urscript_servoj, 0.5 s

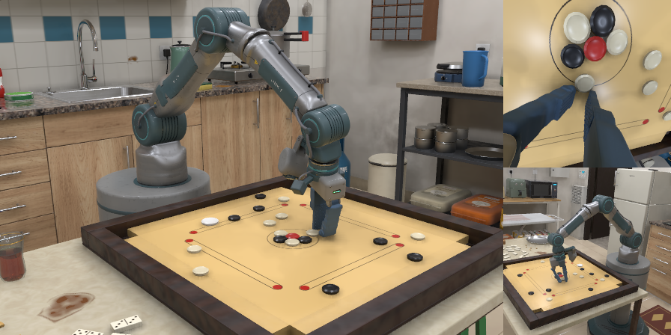R joints 31 44 82 12 65 -76, 562 -271 782, -6 25 -97, -62 75 24, 21. Torso joints 23. Base. Camera 752 -1373 1214, -29 92 -26, 95 30 -2
servoj([0.5464, 0.7722, 1.4252, 0.2019, 1.1383, -1.3296])
rq_move(196)
set_torso([0.023])
set_base([0.000, 0.000, 0.0000])

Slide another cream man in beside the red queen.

servoj([0.5616, 0.7694, 1.4340, 0.1728, 1.1574, -1.4059])
set_base([0.000, 0.000, -0.0001])
